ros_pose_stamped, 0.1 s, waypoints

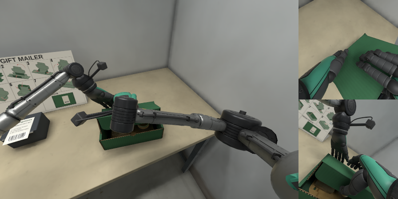R 437 29 149, 25 1 -97, 97 5 25, 70, tips 15 4 124, 21 89 125, 4 89 125, -12 90 122, -27 92 108. L 464 76 112, -71 -29 -64, -71 35 62, 30, tips 56 -104 74, 26 -144 96, 4 -154 102, -18 -145 98, -40 -122 85. Base. Head -10 38. Camera 118 -15 504, 72 -14 -68, -17 -99 1
right_pose: {position: {x: 0.4368, y: 0.0292, z: 0.1493}, orientation: {x: 0.683, y: 0.719, z: 0.092, w: 0.090}}
right_gripper: {position: 0.0696}
right_thumb: {thumb_x: 0.0149, thumb_y: 0.0043, thumb_z: 0.1243}
right_index: {index_x: 0.0213, index_y: 0.0889, index_z: 0.1252}
right_middle: {middle_x: 0.0037, middle_y: 0.0889, middle_z: 0.1250}
right_ring: {ring_x: -0.0124, ring_y: 0.0898, ring_z: 0.1218}
right_little: {little_x: -0.0272, little_y: 0.0916, little_z: 0.1083}
left_pose: {position: {x: 0.4636, y: 0.0758, z: 0.1117}, orientation: {x: 0.560, y: -0.713, z: -0.115, w: 0.406}}
left_gripper: {position: 0.0298}
left_thumb: {thumb_x: 0.0557, thumb_y: -0.1041, thumb_z: 0.0739}
left_index: {index_x: 0.0265, index_y: -0.1439, index_z: 0.0961}
left_middle: {middle_x: 0.0042, middle_y: -0.1537, middle_z: 0.1018}
left_ring: {ring_x: -0.0179, ring_y: -0.1445, ring_z: 0.0975}
left_little: {little_x: -0.0396, little_y: -0.1224, little_z: 0.0849}
base: {forward: 0.0000, left: 0.0000, turn_left: 0.000}
head: {pan: -0.173, tilt: 0.669}

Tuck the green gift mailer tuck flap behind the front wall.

right_pose: {position: {x: 0.4378, y: 0.0286, z: 0.1417}, orientation: {x: 0.683, y: 0.719, z: 0.093, w: 0.092}}
right_gripper: {position: 0.0543}
right_thumb: {thumb_x: 0.0154, thumb_y: 0.0108, thumb_z: 0.1242}
right_index: {index_x: 0.0212, index_y: 0.0886, index_z: 0.1252}
right_middle: {middle_x: 0.0037, middle_y: 0.0894, middle_z: 0.1250}
right_ring: {ring_x: -0.0124, ring_y: 0.0892, ring_z: 0.1218}
right_little: {little_x: -0.0271, little_y: 0.0916, little_z: 0.1088}
left_pose: {position: {x: 0.4640, y: 0.0759, z: 0.1116}, orientation: {x: 0.560, y: -0.713, z: -0.111, w: 0.407}}
left_gripper: {position: 0.0290}
left_thumb: {thumb_x: 0.0562, thumb_y: -0.1038, thumb_z: 0.0741}
left_index: {index_x: 0.0275, index_y: -0.1419, index_z: 0.0981}
left_middle: {middle_x: 0.0041, middle_y: -0.1537, middle_z: 0.1015}
left_ring: {ring_x: -0.0178, ring_y: -0.1446, ring_z: 0.0974}
left_little: {little_x: -0.0393, little_y: -0.1216, little_z: 0.0862}
base: {forward: 0.0006, left: 0.0005, turn_left: 0.000}
head: {pan: -0.175, tilt: 0.669}
